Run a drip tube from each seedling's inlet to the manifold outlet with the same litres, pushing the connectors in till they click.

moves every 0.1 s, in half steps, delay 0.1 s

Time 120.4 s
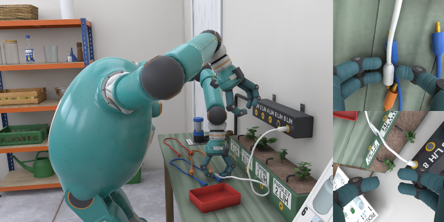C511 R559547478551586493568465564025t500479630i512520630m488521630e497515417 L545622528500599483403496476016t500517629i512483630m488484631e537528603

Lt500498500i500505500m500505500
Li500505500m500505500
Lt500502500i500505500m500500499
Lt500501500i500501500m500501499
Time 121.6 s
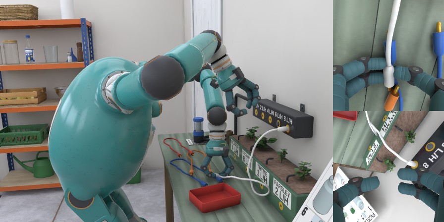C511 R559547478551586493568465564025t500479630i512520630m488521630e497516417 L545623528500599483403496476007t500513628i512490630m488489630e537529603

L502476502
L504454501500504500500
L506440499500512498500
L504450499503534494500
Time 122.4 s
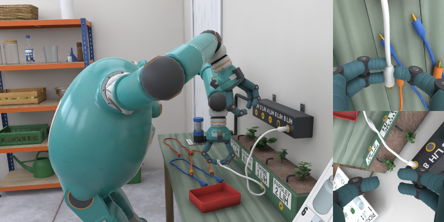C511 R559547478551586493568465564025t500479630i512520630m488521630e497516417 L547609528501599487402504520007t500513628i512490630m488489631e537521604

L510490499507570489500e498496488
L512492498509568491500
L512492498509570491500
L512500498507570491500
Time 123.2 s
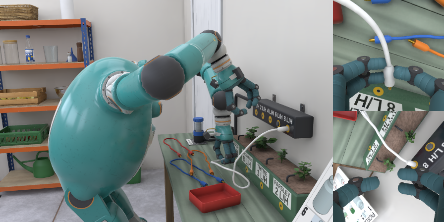C511 R559547478551586493568465564025t500479630i512520630m488521630e497516417 L552607528506600498470504595006t500513628i512490630m488490631e537521598

L518534502508546497500
L522540501504526497500
L520540501
L514532502
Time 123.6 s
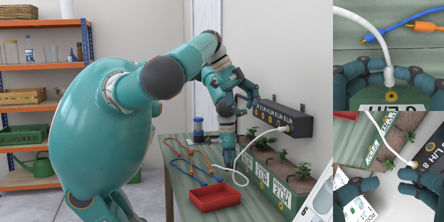C511 R559547478551586493568465564025t500479630i512520630m488521630e497516417 L556615528506600501497499600006t500513628i512490630m488490631e536527595

L510520501
L504510499
hold
hold
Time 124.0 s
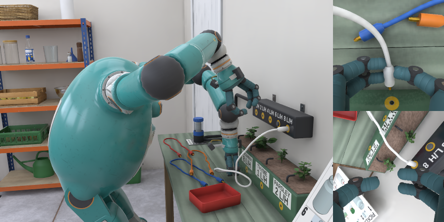C511 R559547478551586493568465564025t500479630i512520630m488521630e497516417 L558618529507600501497499600006t500513628i512490630m488490631e536531594

L504500501
L510500503500500498500
L517498504501500496500
L523496505501502496500e500492498
L523496505499502496500e501492496
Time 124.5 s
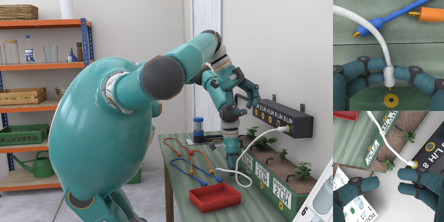C511 R559547478551586493568465564025t500479630i512520630m488521630e497516417 L560618529508600501497499600006t500513628i512490630m488490631e536531594

L523498505499502496500
L519500504
L515502504
L510500501
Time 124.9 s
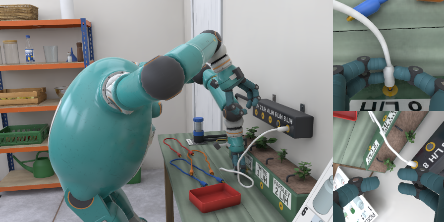C511 R559547478551586493568465564025t500479630i512520630m488521630e497516417 L565618530510599501498499600006t500513628i512490630m488490631e536530594

L508500501
L508500501
hold
hold
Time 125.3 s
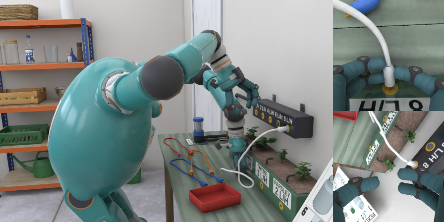C511 R559547478551586493568465564025t500479630i512520630m488521630e497516417 L566618530510599501498499600006t500513628i512490630m488490631e536531594

hold
L508498503t500481487i500517490m500518489
L512498502t500479485i500519488m500519487
L517500504t500478485m500520487
L521500507
L523500507
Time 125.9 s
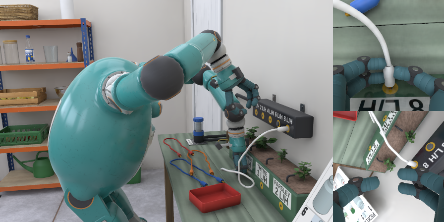C511 R559547478551586493568465564025t500479630i512520630m488521630e497516417 L567618530510599501498499600006t500513628i512490630m488490630e536531594

L529500508
L534500510
L536498511
L534500512
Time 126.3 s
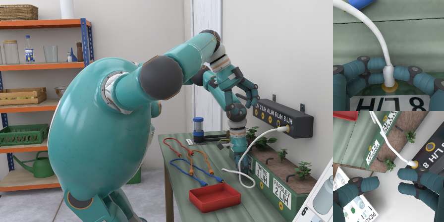C511 R559547478551586493568464564025t500479630i512520630m488521630e497516417 L568618531510599501499499600006t500513628i512490630m488490630e536532594

L534500512
hold
hold
L530500510
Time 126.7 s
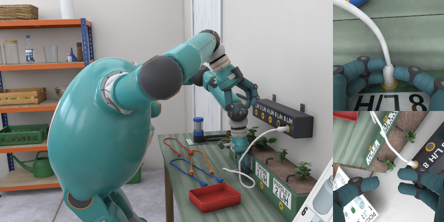C511 R558547478551586493568464564025t500479630i512520630m488521630e497516417 L569618531509600501499499600006t500512628i512490630m488490630e536532594

L523500509
L515500504
L506500501
L502500500
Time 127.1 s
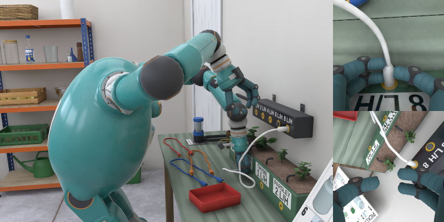C511 R559547478551586493568464564025t500479630i512520630m488521630e497516417 L568618531510599501499499600006t500513628i512490630m488490630e536532594

L500500498
L502500500
L506500499
hold
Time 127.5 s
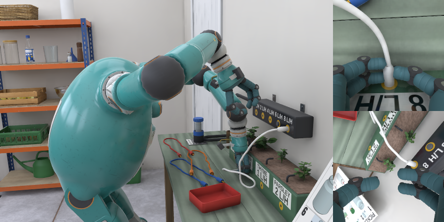C511 R559547478551586493568465564025t500479630i512520630m488521630e497516417 L568618531510599501498499600006t500513628i512490630m488490631e537532594

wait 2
L502500500
L500500500t500485490i500513492m500514491
Lt500498498i500500498m500501497
L500500498t500507502i500491500m500492500
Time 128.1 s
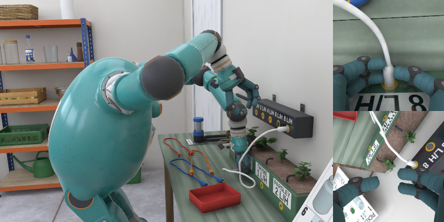C511 R559547478551586493568465564025t500479630i512520630m488521630e497516417 L568618531510599501498499600006t500513628i512490630m488489631e536532594

Lt500509502i500489500m500490500
L498498498t500509502i500489500m500490500
L496488501t500505501i500495501m500495501
L494474501t500501500i500499501m500499500e500476502
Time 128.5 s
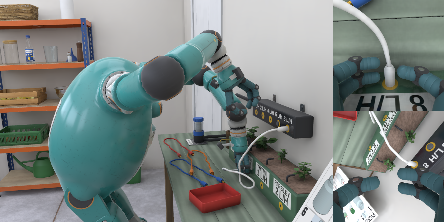C511 R559547478551586493568465564025t500479630i512520630m488521630e497516417 L568618530510599501498499600025t500522630i512479630m488480630e536532594

L484452498e501460506
L475438497t500499500i500501500e500452512
L467440498497504496500t500499500
L466446499495510491500
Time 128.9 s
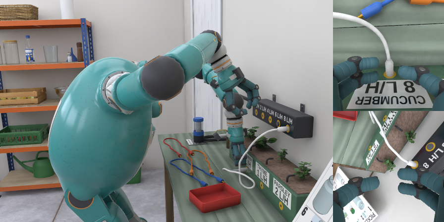C511 R559547478551586493568465564025t500479630i512520630m488521630e497516417 L564607530511599501498499600025t500522630i512479631m488479631e537524596

L465454507490516483500
L466454517484522474500
L468450535479532462500
L469446553478540455500
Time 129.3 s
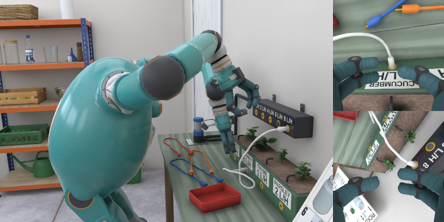C511 R559547478551586493568465564025t500479630i512520630m488521630e497516417 L557596532526596489514508599025t500521630i512479631m488479631e536513605

L472444564486546453500e473450602
L477444570500552456500e466452595
L484446575519556463500e458438576
L488446578534556471500e445420558
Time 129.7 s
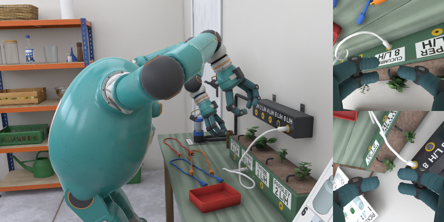C511 R559547478551586493568465564025t500479630i512520630m488521630e497515417 L552584546548582470551502586025t500521630i512479631m488479631e531502627

L490442578543556476500
L491446580548556481500
L493440580553554487500
L491440584556552493500
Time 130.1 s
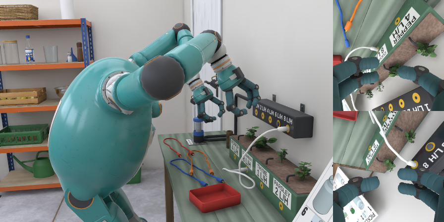C511 R559547478551586493568464564025t500479630i512520630m488521630e497516417 L550571563550583476578468553025t500521630i512479631m488479631e517484639

L492434588548548494500e424470567
L492436590537542491500e432512594
L494452573523528493500e444524580
L496468547511516494500e462524551
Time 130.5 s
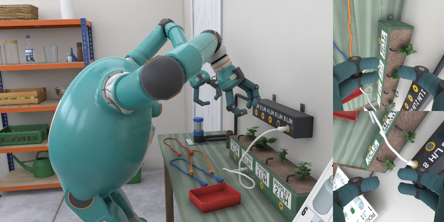C511 R559547478551586493568464564025t500479630i512520630m488521630e497515417 L548557582549586487587453513025t500521630i512479631m488479631e500477654

L499484520506506497500
hold
hold
hold
